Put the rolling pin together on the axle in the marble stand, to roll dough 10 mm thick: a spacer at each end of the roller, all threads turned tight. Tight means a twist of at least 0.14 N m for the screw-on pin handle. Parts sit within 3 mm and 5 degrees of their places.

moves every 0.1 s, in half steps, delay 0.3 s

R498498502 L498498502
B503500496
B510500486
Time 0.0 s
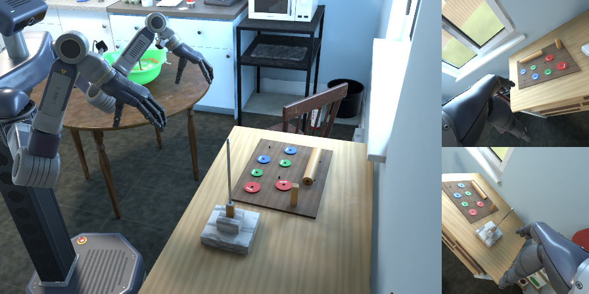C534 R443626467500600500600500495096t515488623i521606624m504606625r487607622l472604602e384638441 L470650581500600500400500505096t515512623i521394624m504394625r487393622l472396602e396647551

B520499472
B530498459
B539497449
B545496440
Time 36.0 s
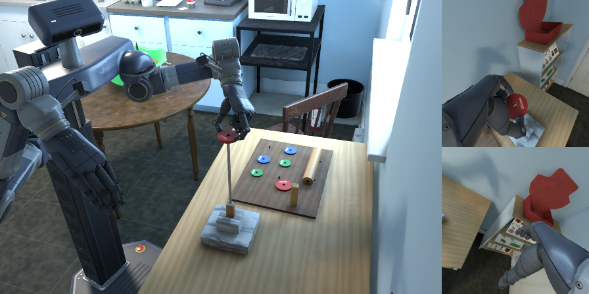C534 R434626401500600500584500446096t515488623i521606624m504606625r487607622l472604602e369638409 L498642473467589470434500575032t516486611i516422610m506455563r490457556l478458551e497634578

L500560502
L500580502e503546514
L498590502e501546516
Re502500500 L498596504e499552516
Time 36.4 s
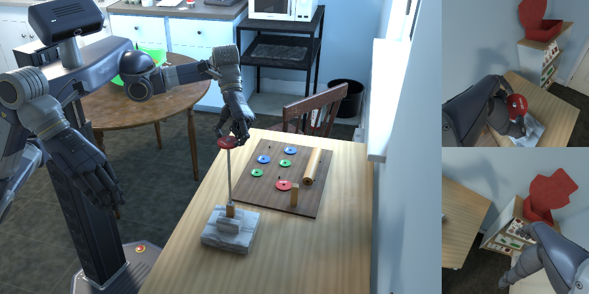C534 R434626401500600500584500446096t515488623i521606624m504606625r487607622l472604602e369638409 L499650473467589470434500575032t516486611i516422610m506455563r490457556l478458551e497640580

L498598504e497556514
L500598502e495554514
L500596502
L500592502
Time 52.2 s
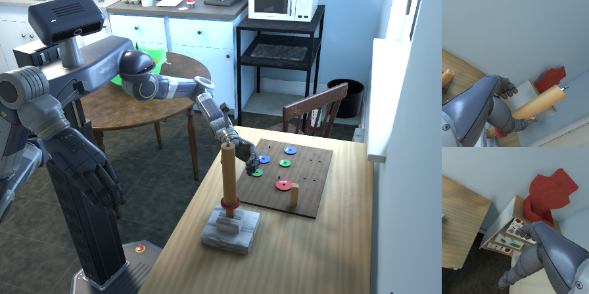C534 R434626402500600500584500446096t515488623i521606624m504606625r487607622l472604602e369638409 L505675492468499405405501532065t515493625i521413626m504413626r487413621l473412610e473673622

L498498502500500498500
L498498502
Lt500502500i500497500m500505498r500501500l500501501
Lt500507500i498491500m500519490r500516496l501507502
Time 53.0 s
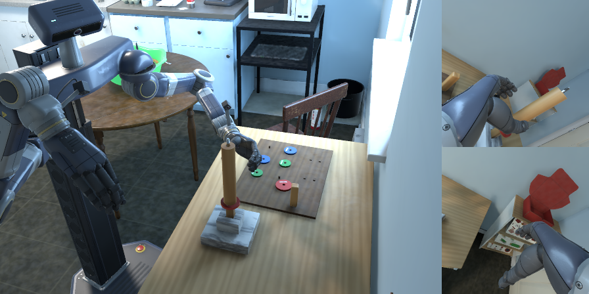C534 R434626402500600500584500446096t515488623i521606624m504606625r487607622l472604602e369638409 L506675493468499405405502532067t515498625i520407626m504427619r487423619l473416610e473672622

Lm500501493l500501477
Lm500500498r500500496
Lr500500498l501500498
Ll501500498e496514498
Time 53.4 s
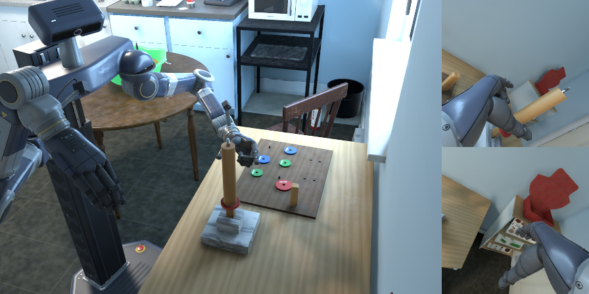C534 R434626402500600500584500446096t515488623i521606624m504606625r487607622l472604602e369638409 L506675493468499405405502532071t515512623i515394624m506457576r490460569l479462566e473672622

hold
L498498502e494516498
Ll500500499e492516497
hold
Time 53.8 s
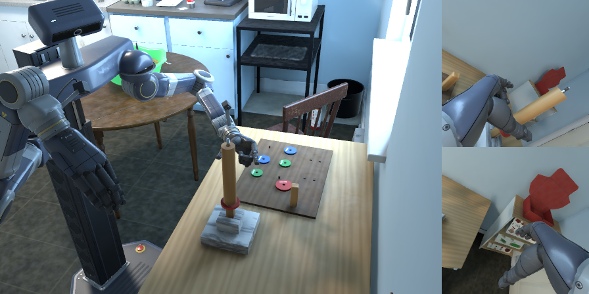C534 R434626401500600500584500446096t515488623i521606624m504606625r487607622l472604602e369638409 L506675492468500405405502532072t515512623i515394624m506457575r490460567l479462562e472674622

Le496510498
L502502504502500500500t500489502i500505502l500499499
L511510511508500497500t500484501i500511502
L523522520517502491500t500484498i500511502
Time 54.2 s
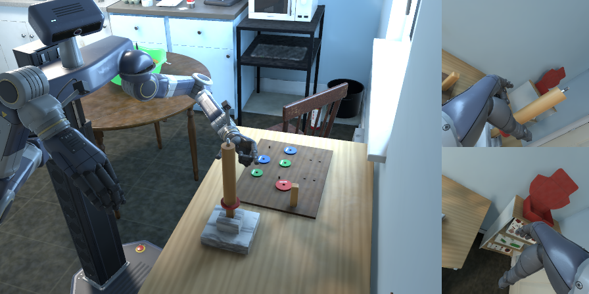C534 R434626402500600500584500446096t515488623i521606624m504606625r487607622l472604602e369638409 L506675492468499405405502532072t515512623i515394624m506457575r490460566l479462561e470677622

L534536529525504490500t500489493i500512497
L542542533529506488500i500510492
L545544536531506486500t500498495i500506494
L545546536533506485500t500498498i500502499e525416488
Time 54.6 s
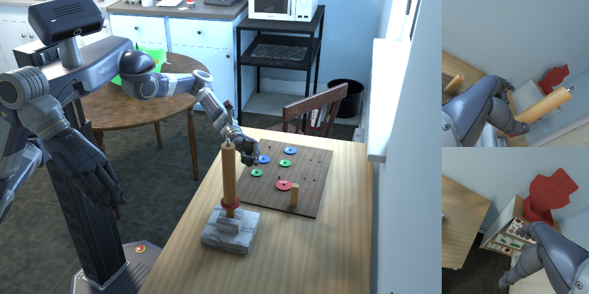C534 R434626402500600500584500446096t515488623i521606624m504606625r487607622l472604602e369638409 L509679495468509406406502533049t515495623i515406626m506457575r490460566l479461560e474666624

L545546536535504485500t500491497i500507501m500500498r500500498l500500498e521426484
L545546536535504487500t500499499i500501498m500500499r500500499l500500499e524430472
L545546536533506487500t500495499i500505499m500500499r500500499l500500499e525438466
L544546534533506487500t501492499i501509499m500500497r500500497l500500498e523448464
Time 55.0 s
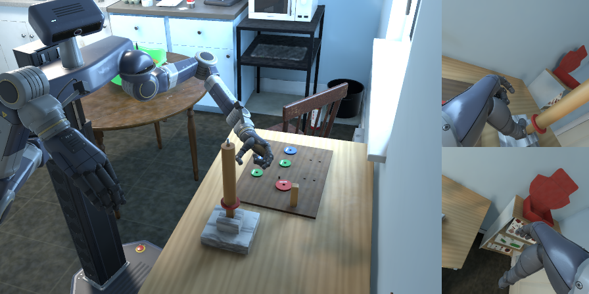C534 R434626402500600500584500446096t515488623i521606624m504606625r487607622l472604602e369638409 L520690503466535413407503537040t515490617i515415621m506457575r490460566l479461560e479648622

L544546534533504485500t501487497i501514498l501500497e523452458
L545546536533504485500t501491498i501510498m500500497r500500497e521458458
L545548536533506485500t500496499i500503499m500500497r500500497l501499498e522468456
L544546534535506487500t499515502i499485499m500500504r500499503l500500503e521480458
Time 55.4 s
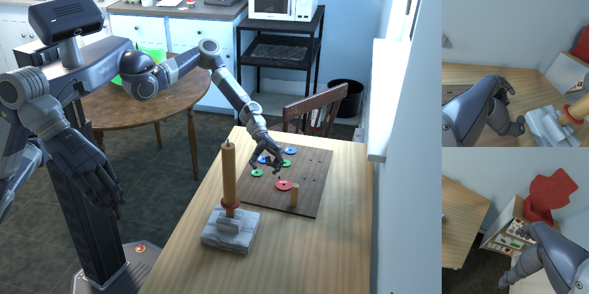C534 R434626402500600500584500446096t515488623i521606624m504606625r487607622l472604602e369638409 L530702511468559426409503542026t516482615i516424619m506456572r490460564l479461558e484635615

L542546531533504487500l500500503e519492463
L538542529529502486500t499512501e517494465
L528532522523502490500r500500502l500500501e514496469
L519520516517502493500l500500501
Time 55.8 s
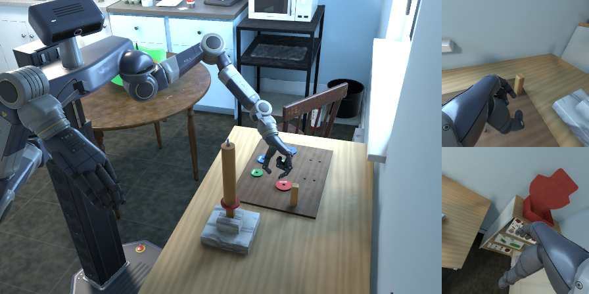C534 R434626402500600500584500446096t515488623i521606624m504606625r487607622l472604602e369638409 L540713519472579445411501546028t515483615i516423617m506457572r491459563l479461557e488631606

L507508509
L500500502502500498500
hold
hold
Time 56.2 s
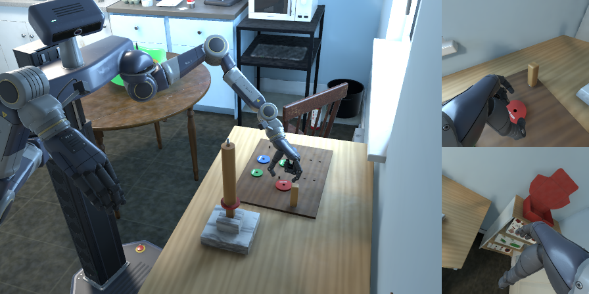C534 R434626402500600500584500446096t515488623i521606624m504606625r487607622l472604602e368638409 L546720524477588458412500548039t515490615i515416617m506456574r491459566l479461559e490630602

hold
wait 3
L498518500
L498536500
L500538500
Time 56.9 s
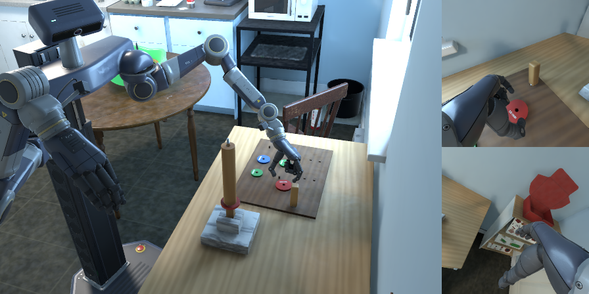C534 R434626402500600500584500446096t515488623i521606624m504606625r487607622l472604602e369638409 L546720524477588459412500548039t515490615i515416617m506456574r491459566l479461560e490630602

L500530502
L500518502
hold
hold
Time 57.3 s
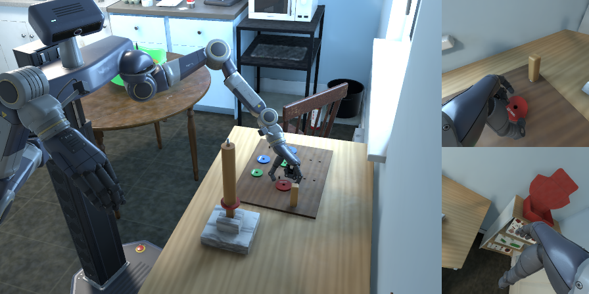C534 R434626402500600500584500446096t515488623i521606624m504606625r487607622l472604602e369638409 L547727524477588458412500548039t515490615i515416617m506456574r491459566l479461560e491637602

hold
L498502502t500498496i500504493
L498504502t500495493i500505493
Lt500495493i500505493
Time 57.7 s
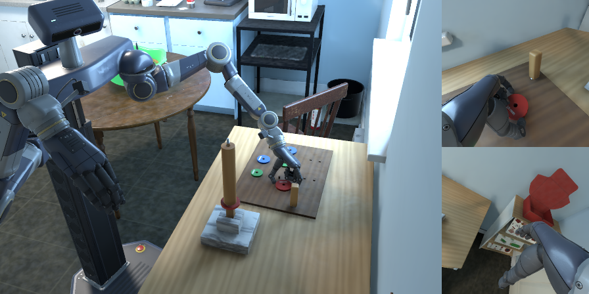C534 R434626402500600500584500446096t515488623i521606624m504606625r487607622l472604602e369638409 L547728524477588458412500548039t515490615i515416617m506456574r491459566l479461560e491637602

Lt500499499i500501500
L498498502t499498503i500503501m500500499r500500499l500500499
L498500502t499498503i500504501m500500497r499500497l500500498
Lt500496500i501505499l500500497
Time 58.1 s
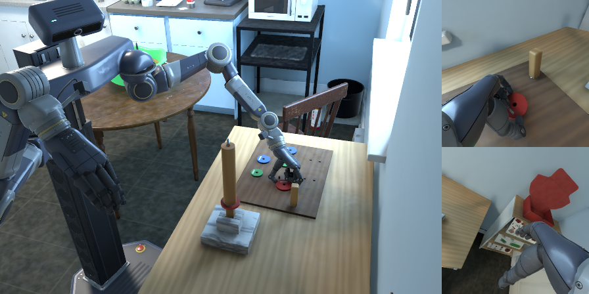C534 R434626402500600500584500446096t515488623i521606624m504606625r487607622l472604602e369638409 L547729524477588458412500548033t516486609i515420609m506456574r491459566l479461560e491638602

Lm500500497r500500497
Lm500500497r500500497l500499498
hold
Lm500500498
hold
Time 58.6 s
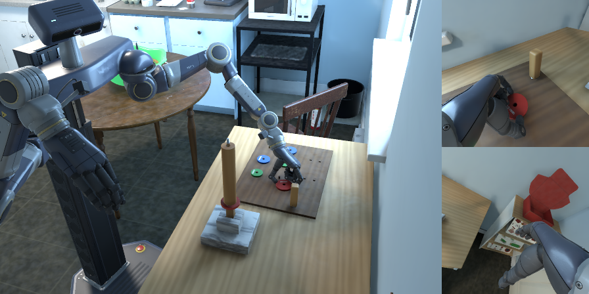C534 R434626402500600500584500446096t515488623i521606624m504606625r487607622l472604602e369638409 L547729524477588458412500548032t516486611i516421610m506456570r490459562l478460556e491638602

hold
L496502500
Le497516510
Le495526518
Le495526516
Le495524514
Le495526514
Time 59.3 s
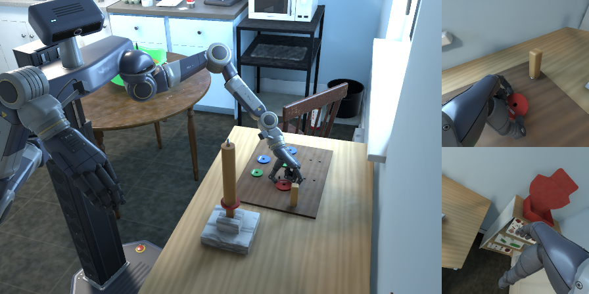C534 R434626401500600500584500446096t515488623i521606624m504606625r487607622l472604602e369638409 L547729524478588459412500548032t516486611i516421610m506456568r490459561l478460556e491640604

L498498502
L498492502
L498478500
L498464502
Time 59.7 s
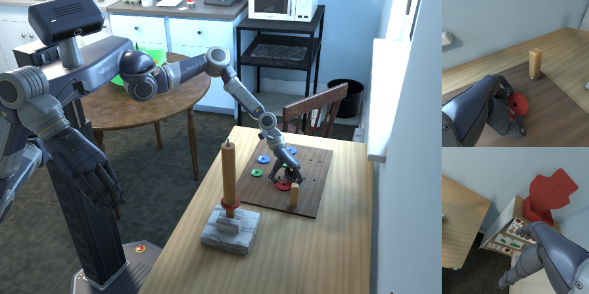C534 R434626402500600500584500446096t515488623i521606624m504606625r487607622l472604602e369638409 L547729524477588459412500548032t516486611i516421610m506456568r490459561l478460556e489644607

L497444508t500495499i500505498m500500499r500499499l501500498
L497428514t500494499m500499498r500499498
L499432514t500493499i500506498r500499498l500499498
L499450512500502500500t500492499i501507498m500499498r500499498l500499498e489480511
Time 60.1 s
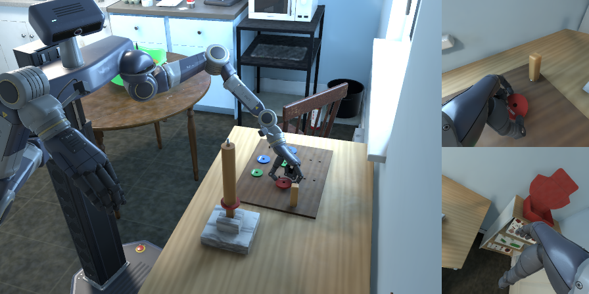C534 R434626402500600500584500446096t515488623i521606624m504606625r487607622l472604602e368638409 L547723525477588459412500548032t515486611i516422610m506456568r490459561l478460556e488637608

L498472506i501508498m500500498r500499498e493496509
L500490502500500500500t500491499m500500497r500499498l500500498
hold
L498498500
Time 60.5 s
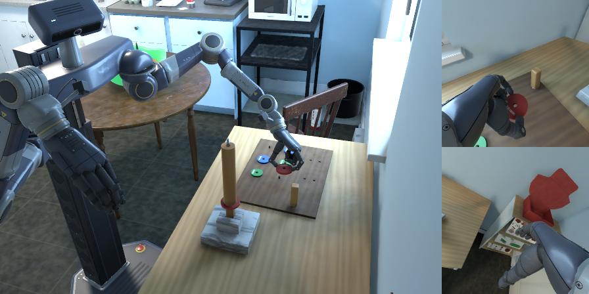C534 R434626402500600500584500446096t515488623i521606624m504606625r487607622l472604602e369638409 L547711527477588459412500548032t515486611i516422610m506455566r490458558l478459553e486631610

hold
L496496502496500496500
L494492502491502489500e493514517
L492490499483504483500e486528531
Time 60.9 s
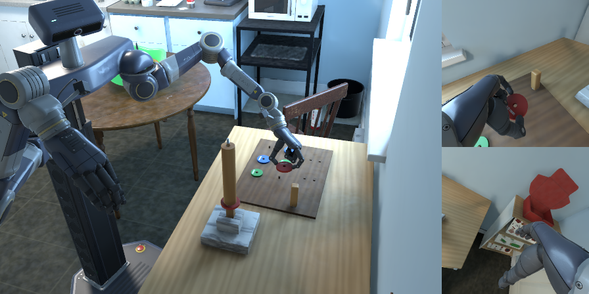C534 R434626402500600500584500446096t515488623i521606624m504606625r487607622l472604602e369638409 L547710527477588459412500548032t515486611i516422610m506455563r490457557l478459551e486631610

L488488499480504476500e476548546
L488488499478502474500e474570548
L490488497478502476500
L492490497481502480500
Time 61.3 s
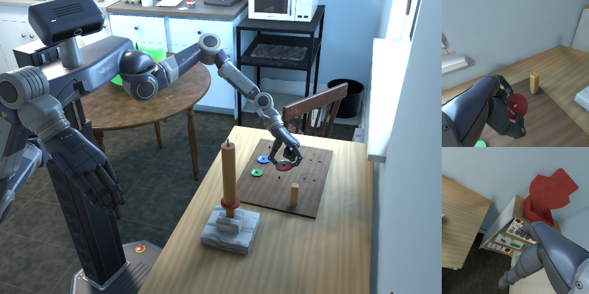C534 R434626402500600500584500446096t515488623i521606624m504606625r487607622l472604602e369638409 L546708527487586450414516549032t515486611i516422610m506455563r490457557l478459551e482636617

L494492500487502485500
L496494500493502491500
hold
L498498500498500500500
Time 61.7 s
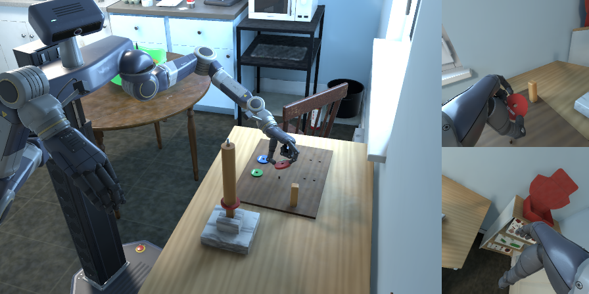C534 R434626402500600500584500446096t515488623i521606624m504606625r487607622l472604602e369638409 L545706526499579439419535547032t515486611i516422610m506455563r490457557l478459551e476652625

hold
hold
Le506490494
Le506478496
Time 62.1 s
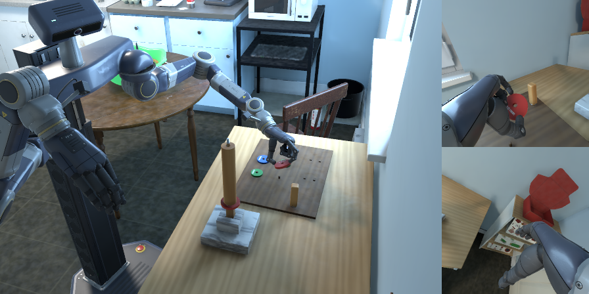C534 R434626402500600500584500446096t515488623i521606624m504606625r487607622l472604602e369638409 L545706525500578438420537547032t515486611i516422610m506455563r490457557l478459551e475654626

Le508474495
L496500500e511474491
Le511474491
Le509474489
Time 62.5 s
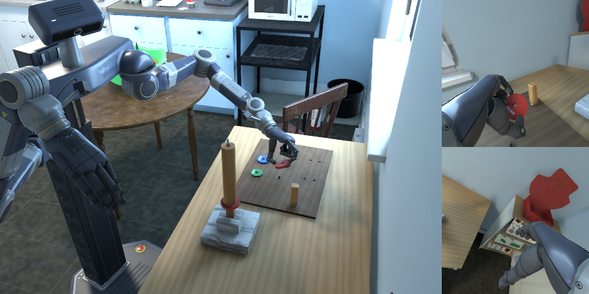C534 R434626402500600500584500446096t515488623i521606624m504606625r487607622l472604602e369638409 L545706526500578438420537547032t515486611i516422610m506455563r490457557l478459551e476650625

Le511476487
Le511476487
Le509476489
Le511474485
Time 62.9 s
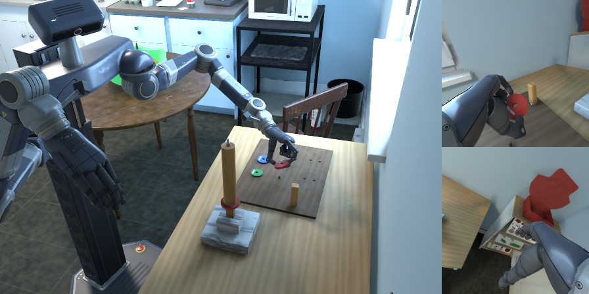C534 R434626402500600500584500446096t515488623i521606624m504606625r487607622l472604602e369638409 L545706526500578438420537547032t515486611i516422610m506455563r490457557l478459551e478645623

Le511474483
Le512470481
Le509470483
Le512468477
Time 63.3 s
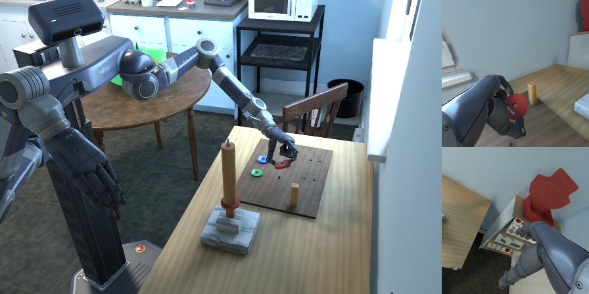C534 R434626402500600500584500446096t515488623i521606624m504606625r487607622l472604602e369638409 L545706526500578438420537547032t515486611i516422610m506455563r490457557l478459551e479639621

L506494504500496498500
L517488511498488494500e495506508
L530482520497480488500e486540527
L544478530497474484500e472578544
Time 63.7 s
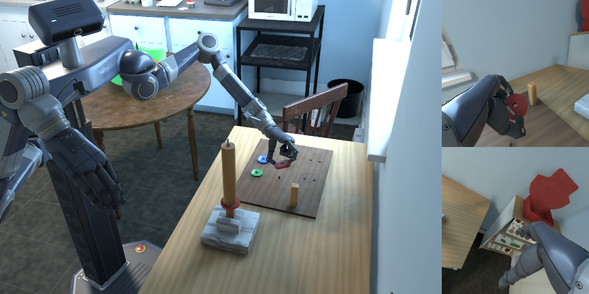C534 R434626402500600500584500446096t515488623i521606624m504606625r487607622l472604602e369638409 L545706526501578438419537546032t515486611i516422610m506455563r490457557l478459551e481633617

Re502500500 L551474534497470482500t501491498r500499499l500499500e462616547
L555470534495470482500e457642533
L556468532496468480500e459658505
L558470531496466480500e464658477
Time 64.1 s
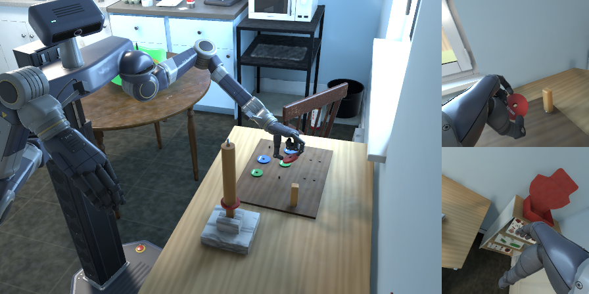C534 R434626402500600500584500446096t515488623i521606624m504606625r487607622l472604602e369638409 L555701531521576438417547530032t515486611i516422610m506455563r490457557l478459551e475648626

L549456510495466492500e488624453
L530440470491472511500
L515424437488478523500
L508420424488482529500
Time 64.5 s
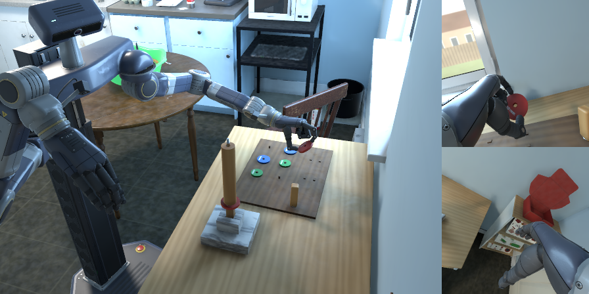C534 R434626402500600500584500446096t515488623i521606624m504606625r487607622l472604602e369638409 L568693536542571443418556509032t516486611i516422610m506455563r490456556l478458551e469678623

L494420425490490527500e566446447
L473424434496500524500e553432464
L450430444503512518500e538434479
L432436452507524515500e525438490
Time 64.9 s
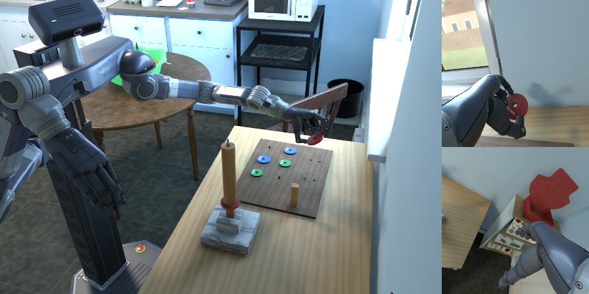C534 R434626401500600500584500446096t515488623i521606624m504606625r487607622l472604602e369638409 L570677522535574442408539493032t516486611i516422610m506455563r490456556l478458551e482674610

L421438456511530511500e516442497
L419440458511534511500e517444489
L419442456511534511500e518450481
L421442456511532511500e518450475
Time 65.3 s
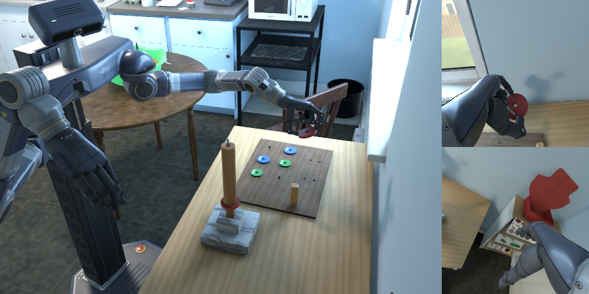C534 R434626402500600500584500446096t515488623i521606624m504606625r487607622l472604602e368638409 L556663510518580442404527509032t516486611i516422610m506455563r490456556l478458551e488660608

L421442456511532511500e518450469
Re504500500 L421442456511534511500e519452461
L419442454511534511500
L419444454509532511500
